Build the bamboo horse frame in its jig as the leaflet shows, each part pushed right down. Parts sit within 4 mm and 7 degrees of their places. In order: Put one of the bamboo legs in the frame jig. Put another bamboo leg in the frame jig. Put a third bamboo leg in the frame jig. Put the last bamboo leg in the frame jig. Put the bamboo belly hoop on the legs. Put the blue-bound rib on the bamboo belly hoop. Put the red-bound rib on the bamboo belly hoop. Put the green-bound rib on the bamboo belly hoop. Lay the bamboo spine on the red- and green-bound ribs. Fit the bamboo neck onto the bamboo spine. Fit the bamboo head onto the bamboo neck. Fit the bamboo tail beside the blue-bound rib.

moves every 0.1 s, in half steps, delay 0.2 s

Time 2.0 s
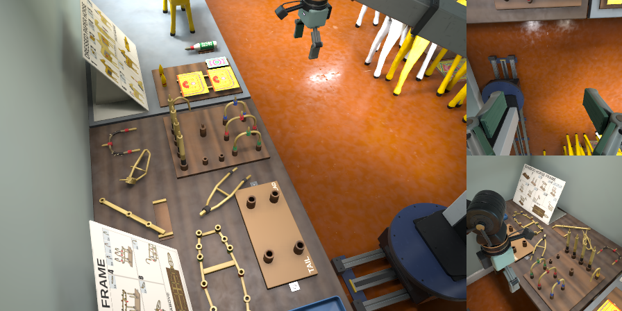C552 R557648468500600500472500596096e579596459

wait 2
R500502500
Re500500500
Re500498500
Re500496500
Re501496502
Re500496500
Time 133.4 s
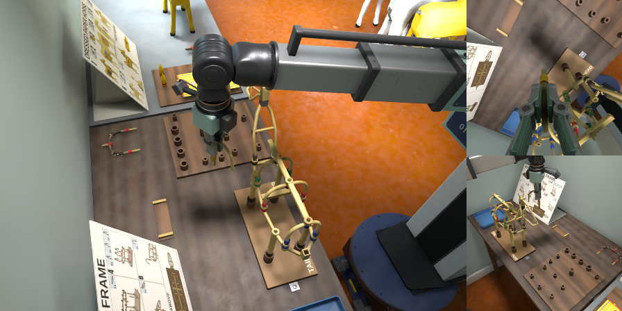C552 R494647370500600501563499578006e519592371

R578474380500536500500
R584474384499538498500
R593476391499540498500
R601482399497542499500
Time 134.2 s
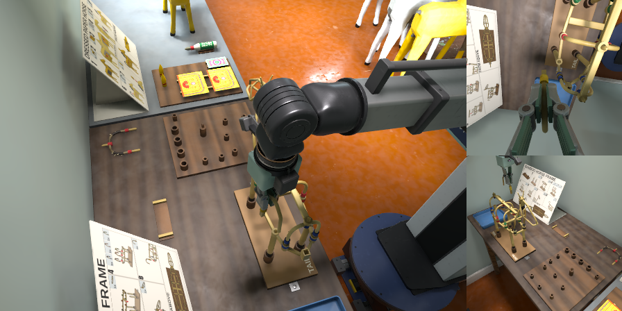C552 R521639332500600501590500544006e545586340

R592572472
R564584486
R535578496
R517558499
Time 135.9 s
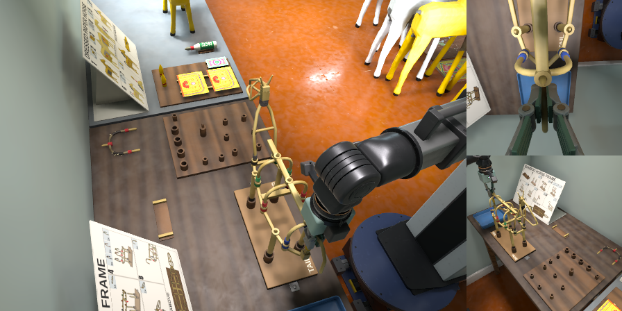C552 R544659323500600500596500528006e566603334

R500522500
R500518500
hold
R500504500
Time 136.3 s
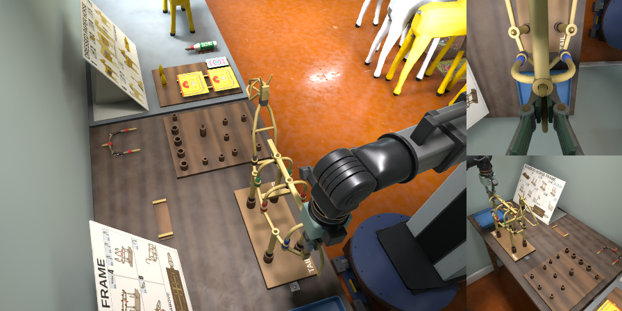C552 R544663323500600500596500528006e566607334

hold
hold
hold
R500502500500500500517
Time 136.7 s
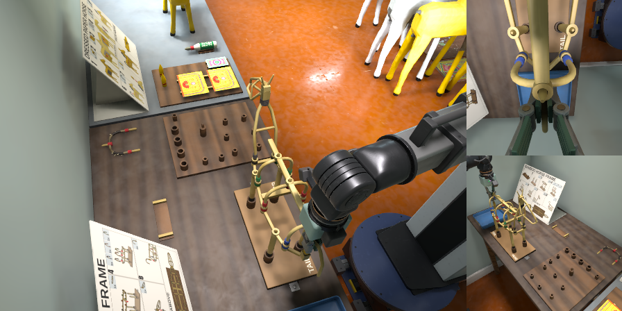C552 R544664323500600500596500528006e566607334

hold
hold
hold
hold
hold
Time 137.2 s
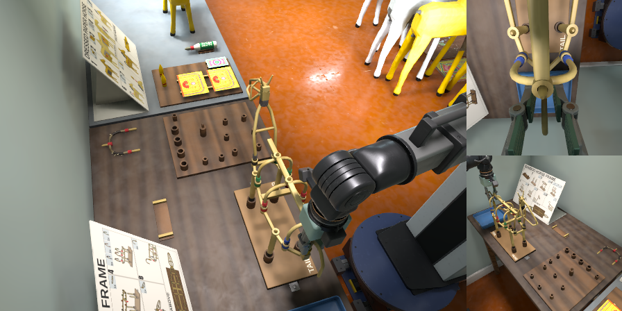C552 R544664323500600500596500528023e566608334

hold
hold
hold
hold
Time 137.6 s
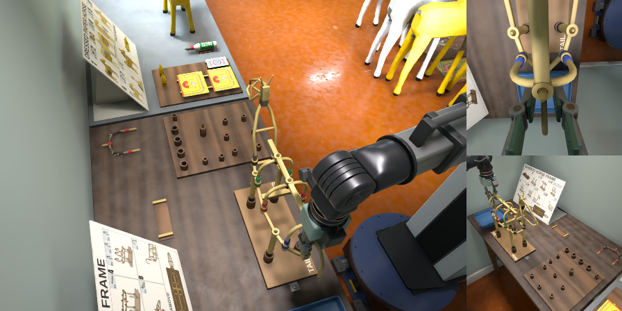C552 R544664323500600500596500528023e566608334

hold
R500488500
R500474500
R500450500
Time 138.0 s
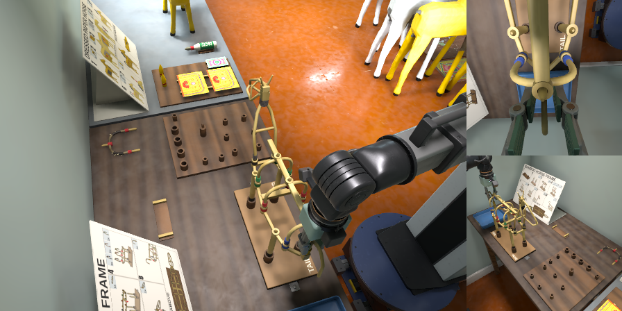C552 R544664323500600500596500528023e566608334

R500434500
R501420502
R506418504
R527424508
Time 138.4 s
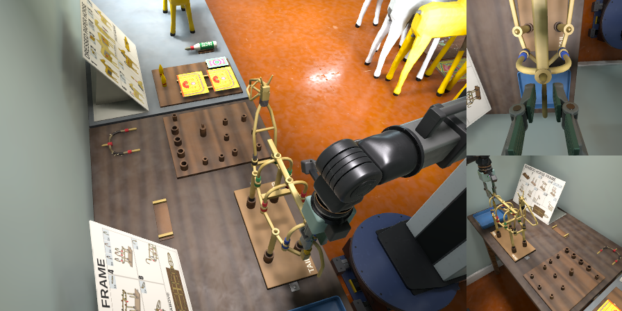C552 R544656323500600500596500528023e566602334

R549436514
R574446521
R584454523
R572464522
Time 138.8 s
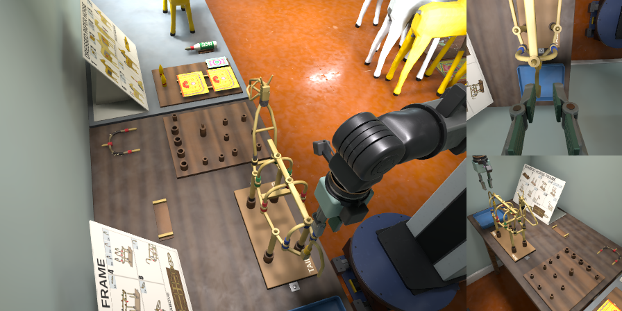C552 R550643325500600500596500528023e572590336

R555476516
R530486509
hold
hold
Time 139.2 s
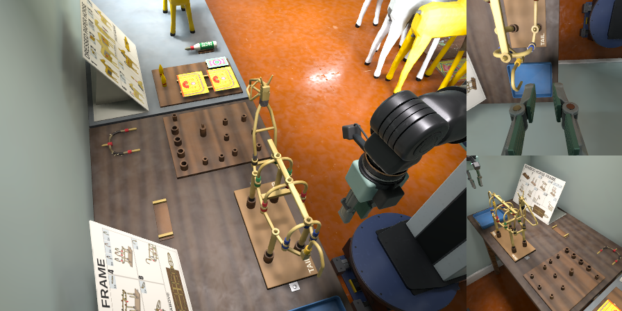C552 R560638328499600499596501528023e581587339

hold
hold
hold
hold
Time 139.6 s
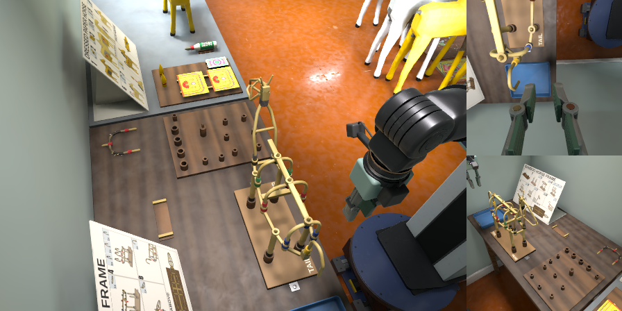C552 R561638328500600500596500528023e583586339

hold
hold
hold
hold
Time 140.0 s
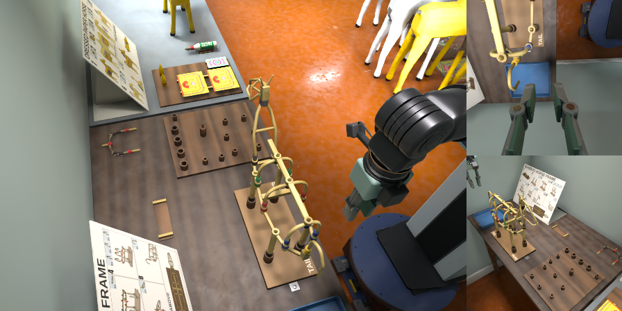C552 R561638328500600500596500528023e583586339

done
